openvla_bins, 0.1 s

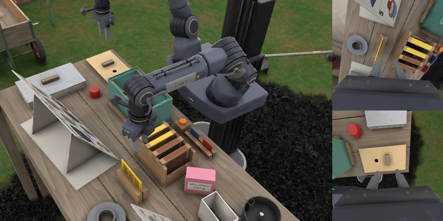R -282 -347 1553, -4 71 71, -61 -58 54, 45. L -81 103 1063, -4 70 71, 58 -56 59, 35. Base. Camera 1049, 4 -71 -71

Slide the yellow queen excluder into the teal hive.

128 128 128 128 128 128 103 122 138 131 126 138 138 81 128 128 128
